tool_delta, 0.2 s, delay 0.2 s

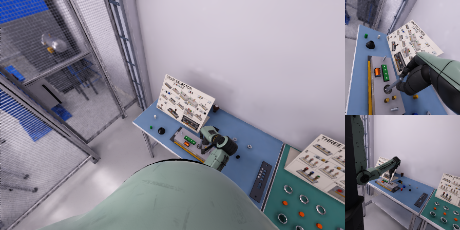R 190 813 387, -3 100 8, -21 -8 97, 5, tips 20 39 149, 21 73 150, 8 54 76, -13 52 68. Base. Camera 1813, 0 81 58, 100 0 0

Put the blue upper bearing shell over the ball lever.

R500500500500500500523t500483500i498517500m500497509r500497510 B500500500
